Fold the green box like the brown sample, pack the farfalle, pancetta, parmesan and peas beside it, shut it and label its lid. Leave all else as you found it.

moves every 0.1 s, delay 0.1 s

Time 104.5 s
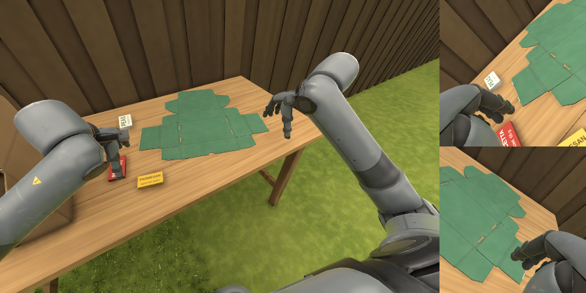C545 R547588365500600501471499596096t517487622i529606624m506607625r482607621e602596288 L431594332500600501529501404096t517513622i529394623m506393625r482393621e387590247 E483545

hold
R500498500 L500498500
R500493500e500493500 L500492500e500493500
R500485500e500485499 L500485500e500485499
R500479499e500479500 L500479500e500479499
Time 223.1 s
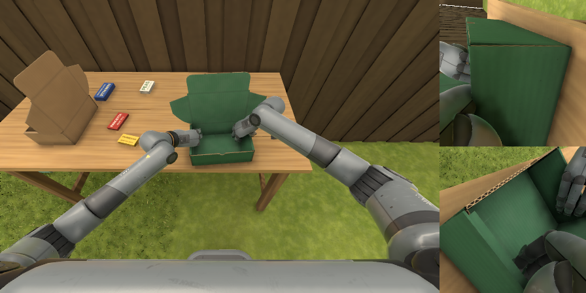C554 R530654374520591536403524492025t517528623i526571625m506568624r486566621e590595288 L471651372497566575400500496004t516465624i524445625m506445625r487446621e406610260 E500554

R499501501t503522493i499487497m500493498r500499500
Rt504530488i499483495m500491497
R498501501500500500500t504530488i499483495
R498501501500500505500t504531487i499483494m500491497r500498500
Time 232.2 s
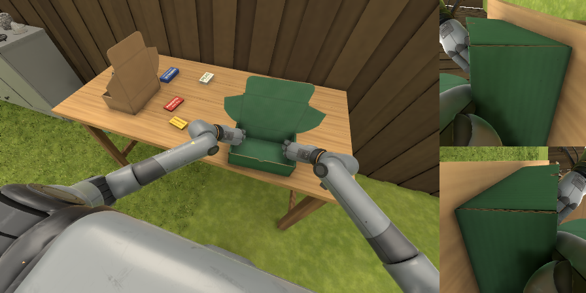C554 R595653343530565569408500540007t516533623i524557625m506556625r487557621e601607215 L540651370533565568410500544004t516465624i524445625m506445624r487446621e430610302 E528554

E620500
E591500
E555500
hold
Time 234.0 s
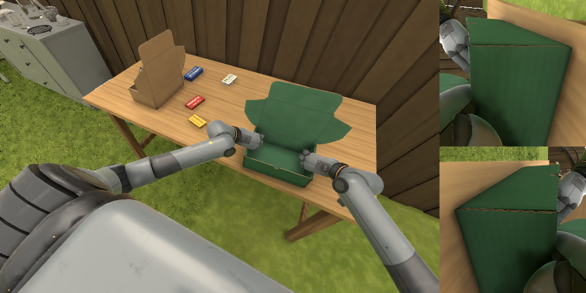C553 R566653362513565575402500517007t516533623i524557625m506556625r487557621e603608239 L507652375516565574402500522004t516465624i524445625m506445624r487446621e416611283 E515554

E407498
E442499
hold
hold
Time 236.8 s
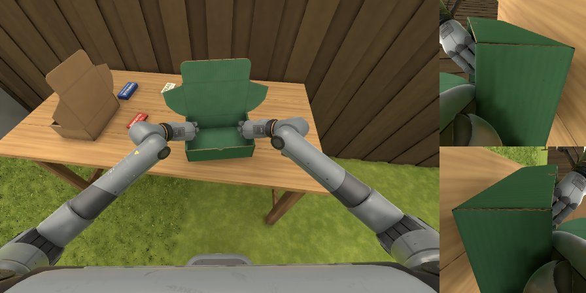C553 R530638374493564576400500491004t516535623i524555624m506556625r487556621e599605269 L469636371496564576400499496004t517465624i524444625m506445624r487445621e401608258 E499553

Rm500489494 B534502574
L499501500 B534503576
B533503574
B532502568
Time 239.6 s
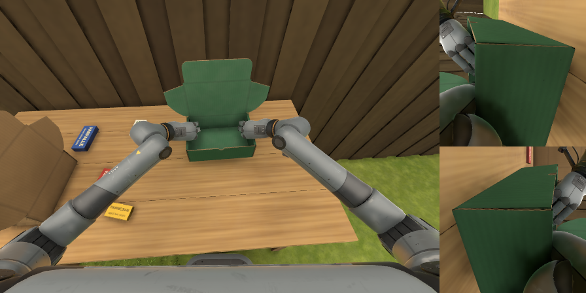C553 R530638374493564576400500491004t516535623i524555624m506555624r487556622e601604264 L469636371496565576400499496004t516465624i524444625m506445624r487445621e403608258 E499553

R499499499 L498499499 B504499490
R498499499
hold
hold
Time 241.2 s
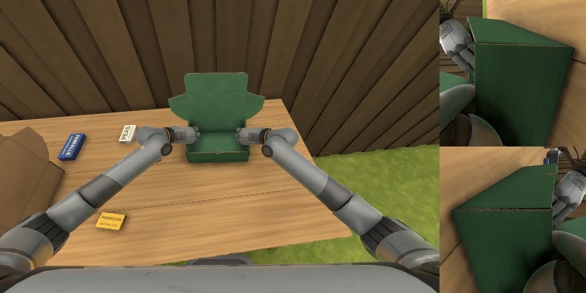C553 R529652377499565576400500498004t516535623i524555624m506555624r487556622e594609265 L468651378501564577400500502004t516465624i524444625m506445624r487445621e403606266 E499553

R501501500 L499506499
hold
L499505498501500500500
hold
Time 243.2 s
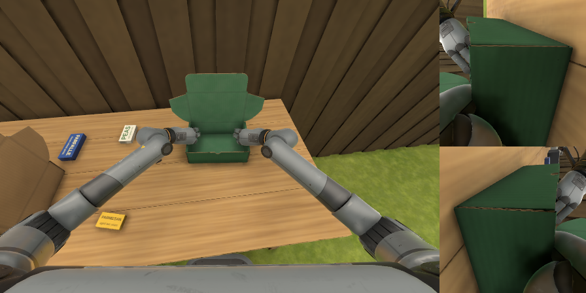C553 R529652377499565576400501499019t517529624i525565625m506565625r486565621e594610265 L468652379502566575400500502004t516465624i524444625m506445624r487445621e403605267 E499553

R500462482501500501500t500498500i500502500m500502500r500502500
R500456481499502502500t500495500i500504500m500505500r500504500e508500484
R499460485497505505500t500498500i500502500m500502500r500502500
R498466491494508508500t500496500i500503500m500503500r500503500
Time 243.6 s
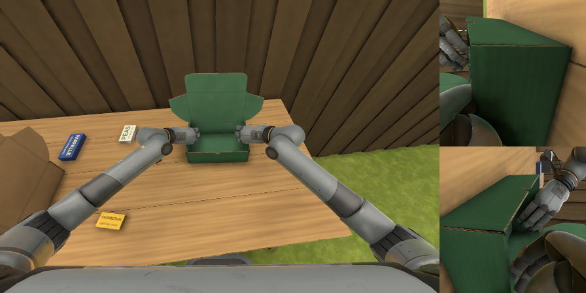C553 R529638370499566575400498501027t516525624i525569625m506569625r485569621e597610259 L468652379502566575400500502004t516465624i524444625m506445624r487445621e403605267 E499553

R499471495492511510500i500502500
R499473496491512511500m500502500
R499474496491512511500i500501500r500501500
R499474496491512511500i500501500
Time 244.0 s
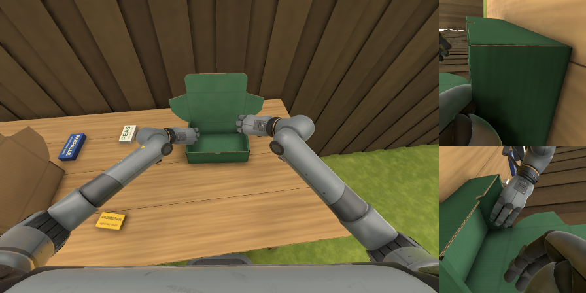C553 R529624367500575566404482520032t516522624i526571625m506571625r485571621e594612257 L468652379502566575400500502004t516465624i524444625m506445624r487445621e403605267 E499553

R499474497491512511500t500499500m500501500r500501500
R499474497491512510500e485508503
R499474497491512510500i500501500r500501500
R499473497492512511500
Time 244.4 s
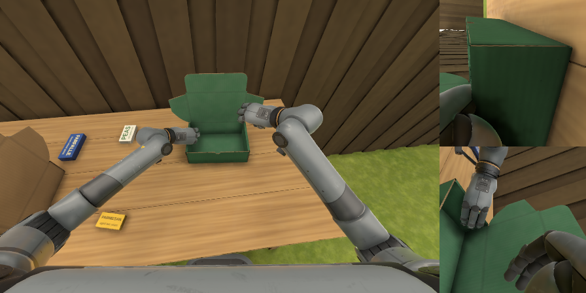C553 R529614365498582557411473537034t516522624i526572625m506572625r485572621e588615259 L468652379502566575400500502004t516465624i524444625m506445624r487445621e403605267 E499553

R499473497492512511500t500499500
R498475498491512511500
R497476500491512511500m500501500
R496478502491511510500
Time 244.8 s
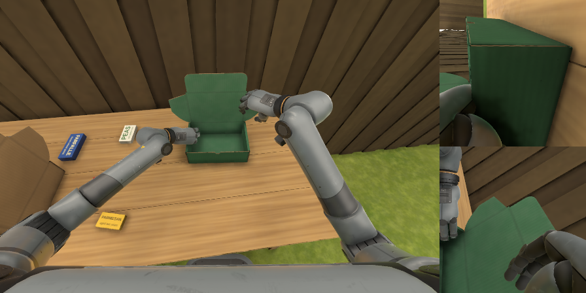C553 R528603363493588546425465557035t516521624i526572625m506572625r485573621e582617263 L468652379502566575400500502004t516465624i524444625m506445624r487445621e403605267 E499553

R495479504492512510500
R493478507493513509500
R489478511494514508500
R485478517495516506500
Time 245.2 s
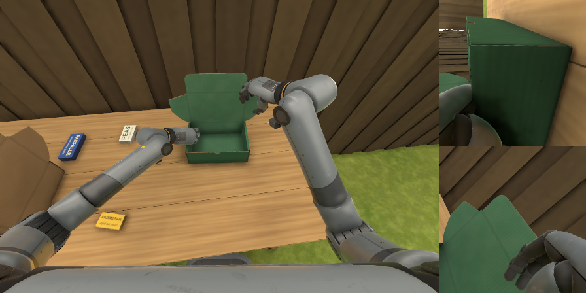C553 R524592366487592537446462575035t516521624i526572625m506573625r485573621e575616271 L468652379502566575400500502004t516465624i524444625m506445624r487445621e403605267 E499553

R481477522497517503500m500499500
R477479527498518502500
R474482532499518502500t501500500e481478536
R473483534499518502500e484473537
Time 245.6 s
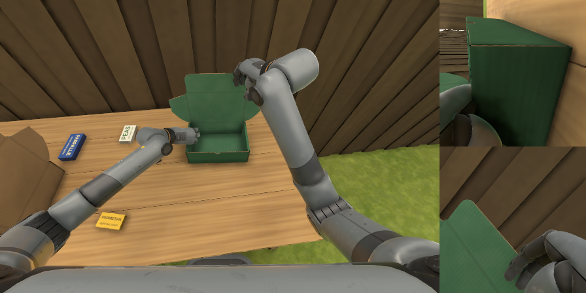C553 R517584375491593536466464587035t516521624i526572625m506572625r485573621e565609286 L468652379502566575400500502004t516465624i524444625m506445624r487445621e403605267 E499553

R474484535498519502500t500501500r500499500e486468538
R474484535498518502500t500501500i500499500e487462537
R476485533499517502500e486462532
R485490520500511501500
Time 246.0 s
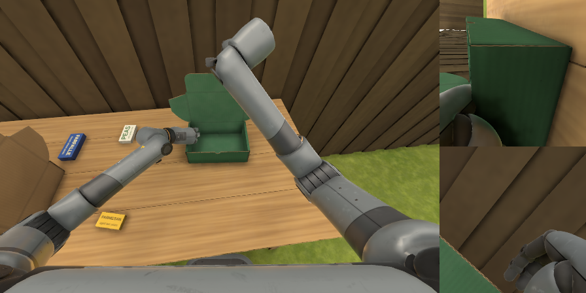C553 R505576392499594534495466594034t517522624i526572625m506572625r485572621e558593301 L468652379502566575400500502004t516465624i524444625m506445624r487445621e403605266 E499553

R495498507
R500501501
hold
hold
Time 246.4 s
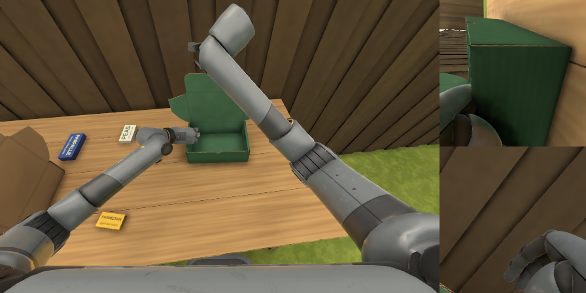C553 R503575393500594534499466594034t517522624i526572625m506572625r485572621e557591303 L468651379502566575400500502004t516465624i524444625m506445624r487445621e403605267 E499553

Lt505474489r500506497
R499505496500499500500t500502500i500499500m500499500r500499500
R498513487t500506499i500497499m500498499
R498517485500498500500t500501500i500499500m500499500r500497500
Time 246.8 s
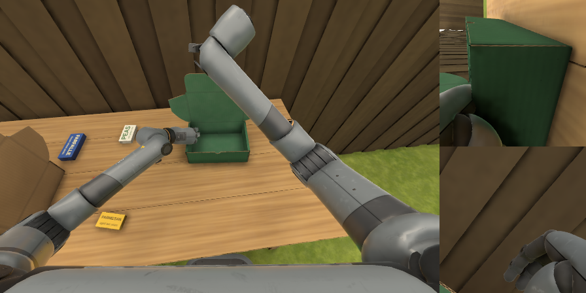C553 R503578391500594535498465594031t517524623i526570624m506571624r485571621e558594301 L468651379502566575400500502004t516465624i524444625m506445624r487445620e403605266 E499553

R499517491t500505499i500497500m500498500
R500516498t500500501i500500501
R499516500t500500501m500499500r500497500
R499513500t501507499i500496499m500498500r500498500
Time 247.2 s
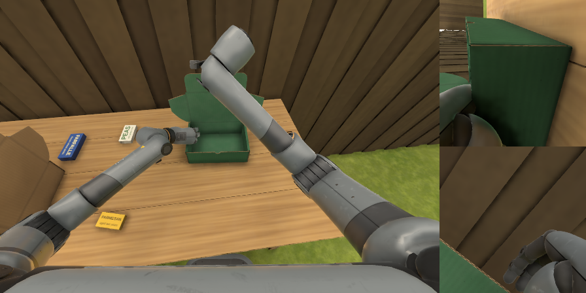C553 R503584388499594535496465594027t517526623i526569625m506570624r485569621e559598298 L468651379502566575400500502004t517465624i524444625m506445624r487445620e403605267 E499553

Rt500501500i500497500
Rt500504499i500497499
R500500500t500508498i500495499m500498499r500496500
Rt500503500i500496500m500496500r500495500
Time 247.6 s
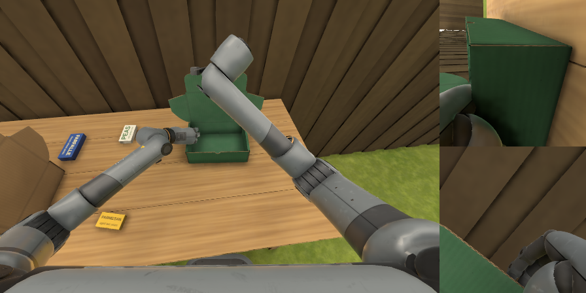C553 R503586388499594534496465594019t517531623i525565624m506568624r486566621e559599297 L468651379502566575400500502004t517465624i524444625m506445624r487445620e403605267 E499553

Rr500495500
Rt500499502i500498501m500496501r500495500
Rt500502500i500496500m500496500r500495500
Rt500504500i500495500m500495500r500495500
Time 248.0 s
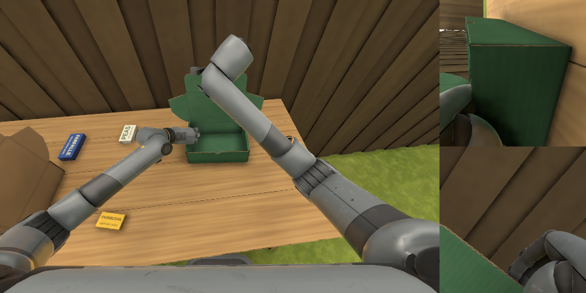C553 R503586388499594534496466594013t517533624i525561625m506563625r486560621e559599297 L468651379502566575400500502004t517465624i524444625m506445624r487445620e403605267 E499553

Rt500505500i500495500m500495500r500495500
Ri500495500m500495500r500495500
Rt500504500i500495500m500495500r500495500
Ri500495500m500495500r500499500
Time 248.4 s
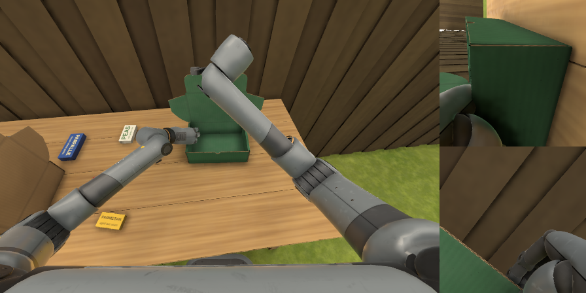C553 R503586388499594534496466594003t517537624i524556625m506557625r487555621e559599297 L468651379502566575400500502004t517465624i524444625m506445624r487445620e403605267 E499553

Rt500500499i500497500m500495500
Rt500506498i500497498m500499499r500497499
Rt501514495i499493497m500499498
Rt502521492i499490495m500497497r500497499
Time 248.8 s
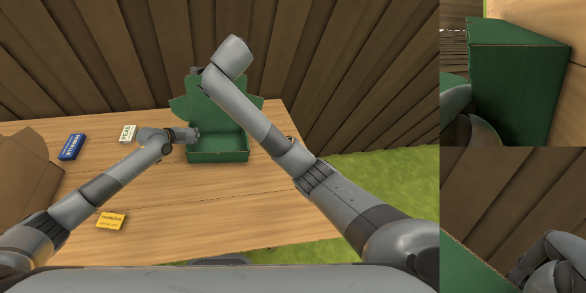C553 R503586388499594534496466594000t517537624i524553625m506554625r487554621e559599297 L468651379502566575400500502004t517465624i524444625m506445624r487445620e403605267 E499553

Rr500496498
Rt503519493
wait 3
Lt503474490r500505497
R501499500
hold
hold
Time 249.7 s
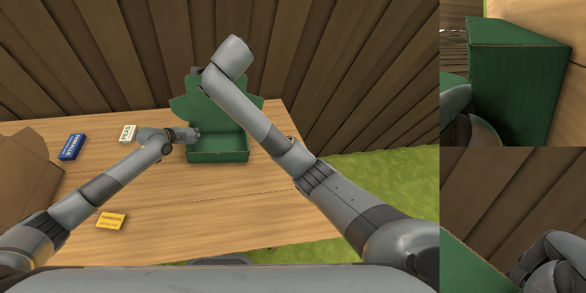C553 R503586388499594534496466594000t517539623i524554624m506554624r487554621e559599297 L468651379502566575400500502004t516465624i524444625m506445624r487445620e403605267 E499553

Lr500504498
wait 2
R500500496504501501500
R500501492509501501500
R500502490511500500500
